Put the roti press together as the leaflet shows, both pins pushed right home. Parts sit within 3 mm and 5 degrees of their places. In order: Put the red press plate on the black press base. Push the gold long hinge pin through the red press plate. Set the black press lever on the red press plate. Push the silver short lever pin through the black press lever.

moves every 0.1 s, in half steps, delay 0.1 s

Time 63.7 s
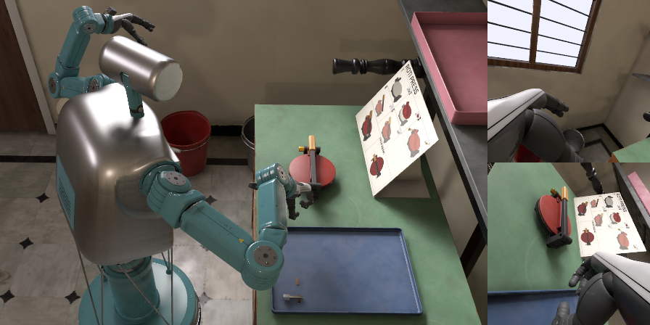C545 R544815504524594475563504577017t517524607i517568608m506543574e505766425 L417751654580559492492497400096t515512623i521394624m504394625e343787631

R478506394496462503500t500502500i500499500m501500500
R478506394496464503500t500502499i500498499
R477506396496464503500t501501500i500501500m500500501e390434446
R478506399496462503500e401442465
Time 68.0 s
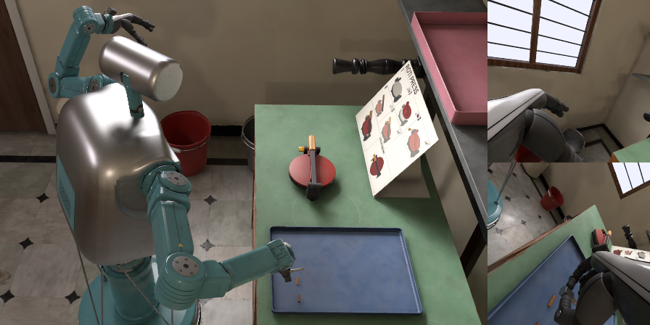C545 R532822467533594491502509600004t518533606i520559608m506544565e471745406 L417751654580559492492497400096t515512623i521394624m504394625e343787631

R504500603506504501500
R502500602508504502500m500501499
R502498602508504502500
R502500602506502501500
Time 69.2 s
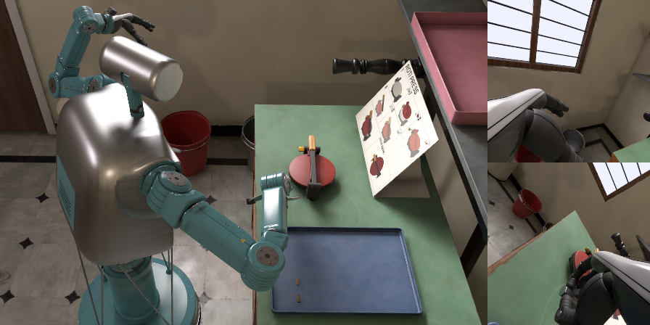C545 R534822536529596502508496600004t518533606i520559608m506544563e515775439 L417751654580559492492497400096t515512623i521394624m504394625e343787631

R518506574506502501500
R527510543t502509495
R533512515
R521508502
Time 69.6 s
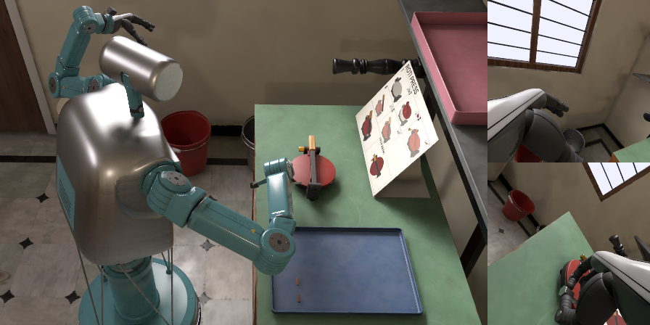C545 R539824547529596504509493599004t518533606i520559608m506544563e519779449 L417751654580559492492497400096t515512623i521394624m504394625e343787631

R507504499
hold
hold
R501500498500502504500
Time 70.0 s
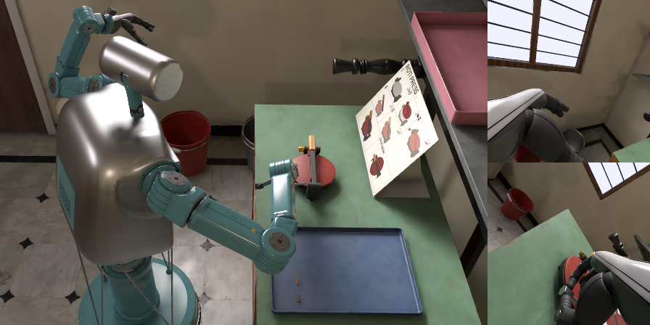C545 R541825547529596504509493599004t518533606i520559608m506544563e519779449 L417751654580559492492497400096t515512623i521394624m504394625e343787631

R503498499500504509500
R504498500501506512500
R502500501500506513500
R502500501500506513500
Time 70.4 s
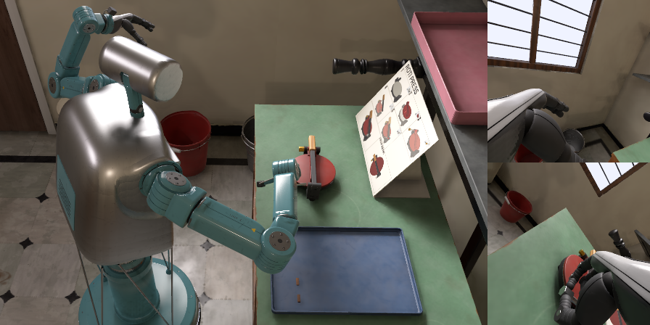C545 R541825547520598503514494599004t518533606i520559608m506544563e519779450 L417751654580559492492497400096t515512623i521394624m504394625e343787631

R504498500500504513500
R503498499501504512500
R503500499502504510500
hold
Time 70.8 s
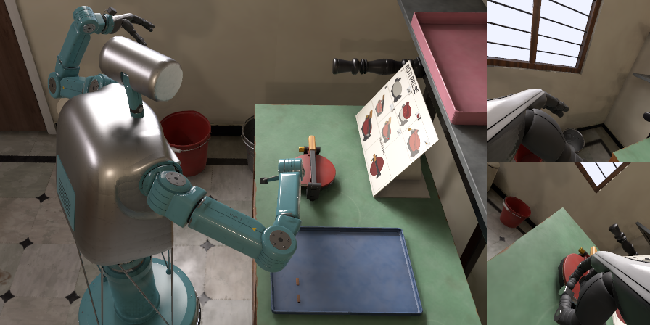C545 R541825547512599503517495598004t518533606i520559608m506544563e519778450 L417751654580559492492497400096t515512623i521394624m504394625e343787631

R500500500499502502500
hold
R500500500500500500500
hold
hold
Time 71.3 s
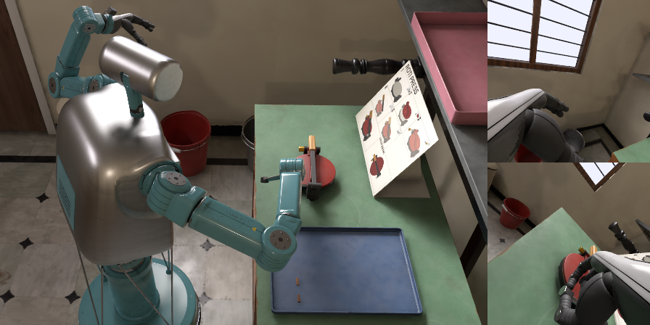C545 R541825547512599503518495598004t518533606i520559608m506544563e519779451 L417751654580559492492497400096t515512623i521394624m504394625e343787631

R502500501
R506500501t502508496i501490494
R508500502
R509500500
R510500498
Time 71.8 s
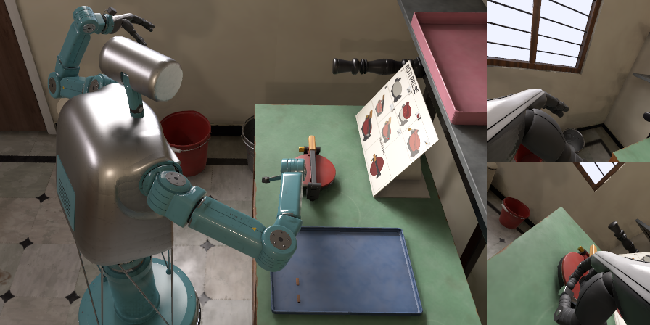C545 R542825547511599503518495598004t519533606i520559608m506544563e520779451 L417751654580559492492497400096t515512623i521394624m504394625e343787631

R513498497
R498500499
R496500498
hold
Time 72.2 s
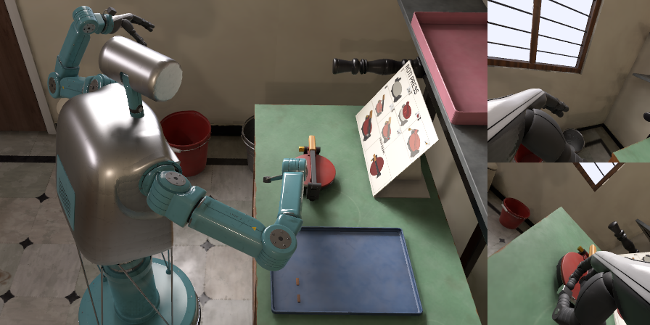C545 R542825547512599503518495598004t521533607i520559608m506544563e519779451 L417751654580559492492497400096t515512623i521394624m504394625e343787631

hold
hold
hold
R496500498499498502500
R496498500500496504500
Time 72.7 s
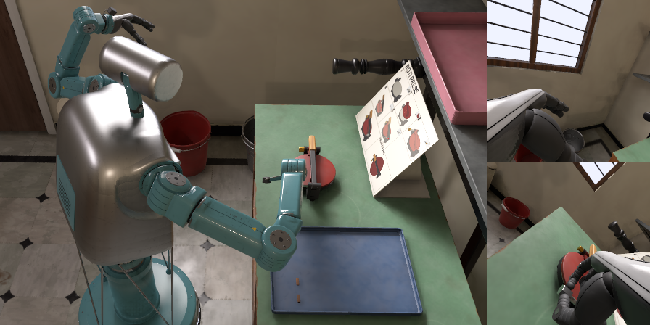C545 R542825547511599503517495598004t521533607i520559608m506544563e519779451 L417751654580559492492497400096t515512623i521394624m504394625e343787631

R497498501502492505500
R500498500502492505500
R501498498501492507500
R500498500499492506500
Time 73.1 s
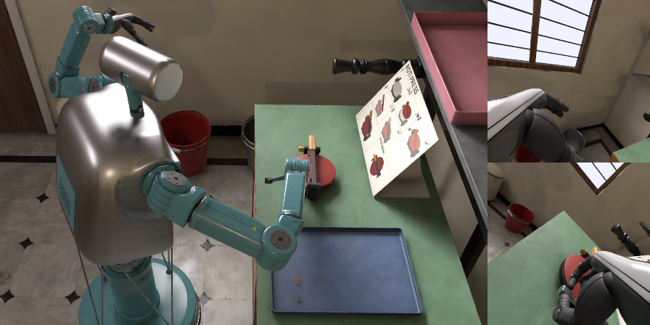C545 R542824546507600504512495599004t521533607i520559608m506544563e520778451 L417751654580559492492497400096t515512623i521394624m504394625e343787631

hold
hold
hold
R502500501
R504502502
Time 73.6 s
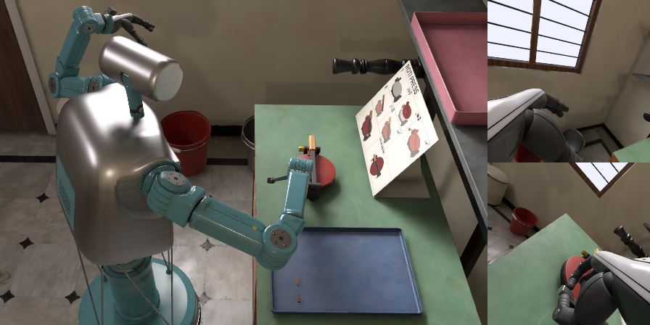C545 R542824547505600504510496599004t521533607i520559608m506544563e520778452 L417751654580559492492497400096t515512623i521394624m504394625e343787631

R506502501t498509495
R507500499
R509500500
R512498499
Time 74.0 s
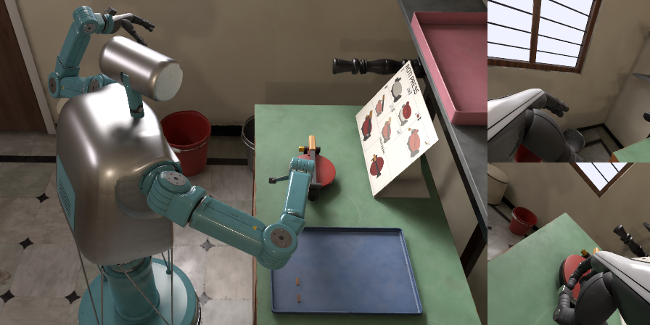C545 R544825547505600504510496599004t520533607i520559608m506544563e520778452 L417751654580559492492497400096t515512623i521394624m504394625e343787631

R512498499
R512498499
R512498499
R512498499
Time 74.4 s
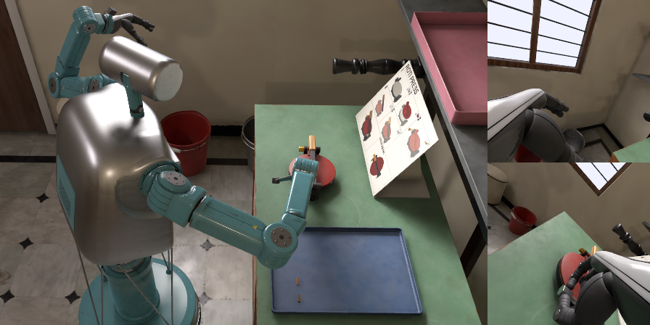C545 R546825546505600504510496599004t520533607i520559608m506544563e520778453 L417751654580559492492497400096t515512623i521394624m504394625e343787631

R512498499
R512500499
R512500499
R512500499
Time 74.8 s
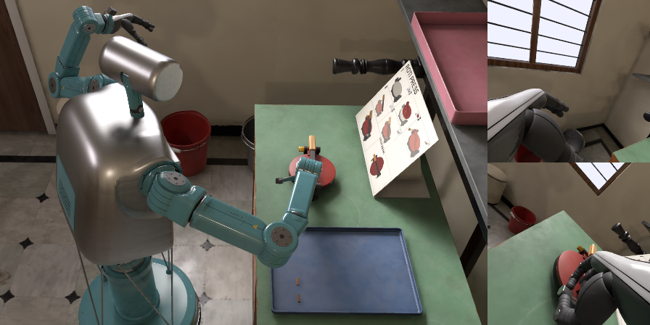C545 R549825546505600504510496599004t520533607i520559608m506544563e521778453 L417751654580559492492497400096t515512623i521394624m504394625e343787631

R512498499
R512498499
R512498499
R512500499
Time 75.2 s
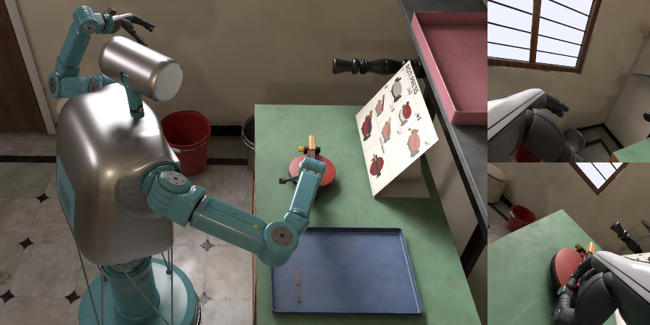C545 R551824546505600504510496599004t520533607i520559608m506544563e521778454 L417751654580559492492497400096t515512623i521394624m504394625e343787631

R511500501
R509500500
hold
R505500498
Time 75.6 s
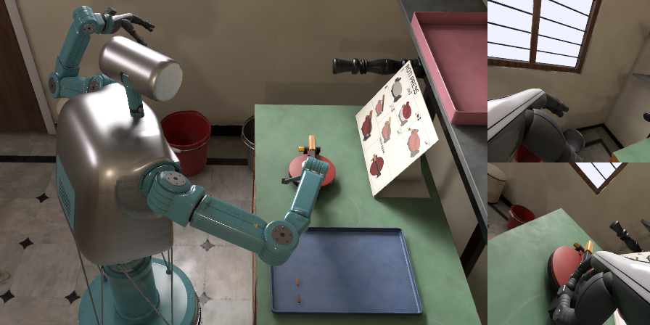C545 R552825546505600504510496599004t520533607i520559608m506544563e521778455 L417751654580559492492497400096t515512623i521394624m504394625e343787631

hold
R500500500
hold
hold
hold
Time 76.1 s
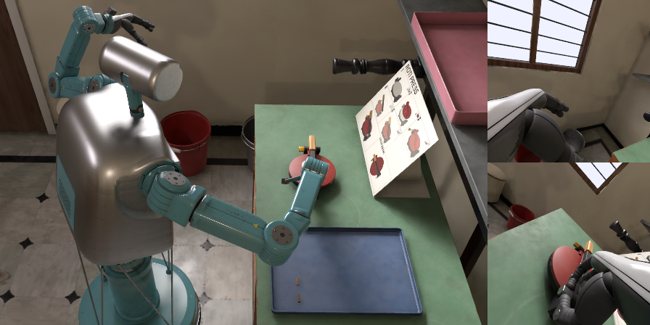C545 R552825546505600504510496599004t520533607i520559608m506544563e521778455 L417751654580559492492497400096t515512623i521394624m504394625e343787631

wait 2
Rt499507497i501493496
Rt500503499i500497499
Rt500499500i500501500
hold
Rt500498500i500502500
Rt500497500i500503500
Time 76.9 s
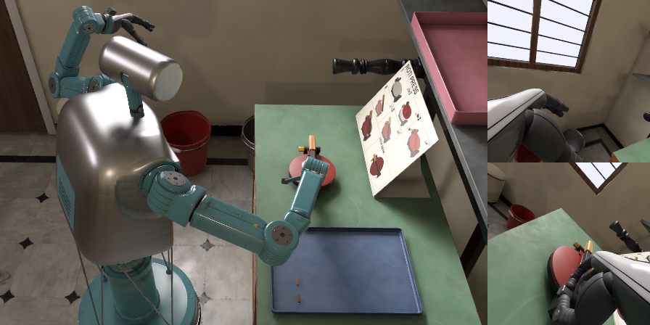C545 R552824546505600504510496599006t520532607i520560608m506544563e521778455 L417751654580559492492497400096t515512623i521394624m504394625e343787631

Rt499494500i499506500m500500501
Rt498490501i498511500m500499505
Rt496488501i497515499m500500506
Rt496490502m500500506
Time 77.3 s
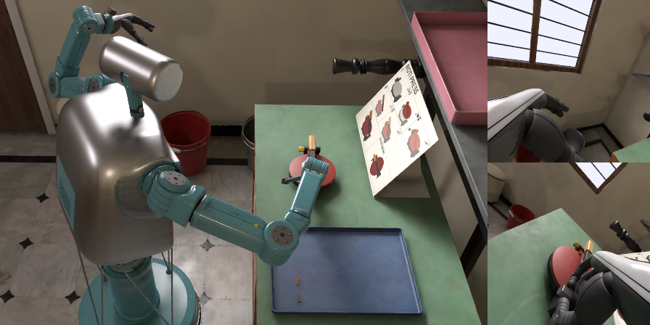C545 R552825546505600504510496599017t519524607i518568608m506544566e521778455 L417751654580559492492497400096t515512623i521394624m504394625e343787631

Rt497494500m500500506
Rm500499505
Rt500499499
Rt501500499m500500502
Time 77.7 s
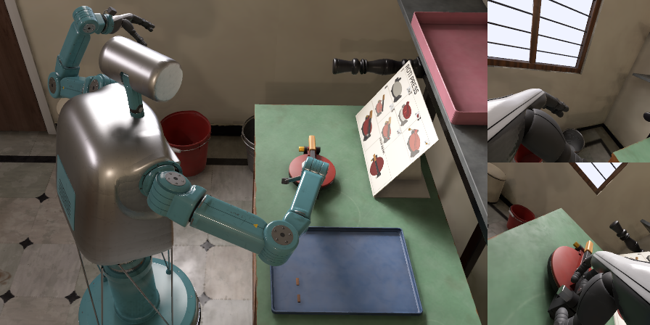C545 R552825546505600504510496599030t515516607i516578607m506543573e521778455 L417751654580559492492497400096t515512623i521394624m504394625e343787631

R497498501
R491490500
R485476499
R474460494
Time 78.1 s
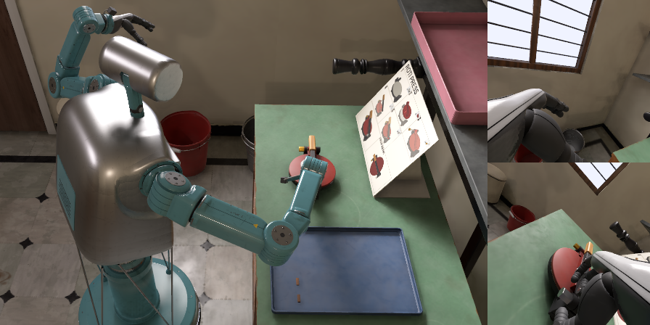C545 R550822546505600504510496599030t516516607i516578607m506543574e521777454 L417751654580559492492497400096t515512623i521394624m504394625e343787631

R465446485
R466438460
R473438434
R480444420
